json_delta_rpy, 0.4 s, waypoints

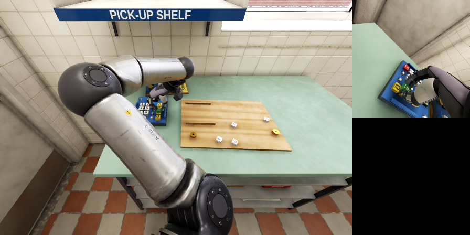R 320 -450 81, 0 0 -100, 98 21 0, 16, tips 13 25 104, 20 53 105, 6 53 105, -9 35 47. Base. Head -67 45. Camera 83 -77 458, 28 -65 -70, -92 -39 0

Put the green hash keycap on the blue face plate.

{"arm": {"position": {"x": 33.4, "y": 18.6, "z": -22.0}, "rotation": {"roll": 0.2, "pitch": 0.0, "yaw": 10.5}, "grip": 0.01, "thumb": {"thumb_x": 0.9, "thumb_y": 9.9, "thumb_z": -2.6}, "index": {"index_x": -1.5, "index_y": -5.3, "index_z": -2.0}, "middle": {"middle_x": -0.4, "middle_y": -5.3, "middle_z": -1.9}, "ring": {"ring_x": 0.0, "ring_y": 0.0, "ring_z": -0.1}}, "base": {"forward": 0.1, "left": 0.1, "turn_left": 0.0}, "head": {"pan": 0.3, "tilt": 0.0}}
